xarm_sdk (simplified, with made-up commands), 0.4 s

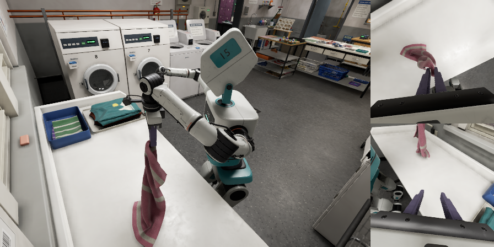R 442 -290 1076, 21 71 -67, 96 -26 2, 55. L 437 232 1207, 1 -5 -100, 17 -98 5, 13. Base. Camera 409 855 1731, -13 -81 -57, -99 12 6
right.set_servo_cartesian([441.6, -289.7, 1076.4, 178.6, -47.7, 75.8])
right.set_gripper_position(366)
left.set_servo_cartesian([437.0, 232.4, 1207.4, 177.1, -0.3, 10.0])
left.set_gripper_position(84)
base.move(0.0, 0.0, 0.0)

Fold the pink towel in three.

right.set_servo_cartesian([427.4, -286.9, 1073.4, 185.0, -50.7, 71.4])
right.set_gripper_position(386)
left.set_servo_cartesian([437.4, 146.4, 1232.0, 175.9, -1.2, -7.4])
left.set_gripper_position(49)
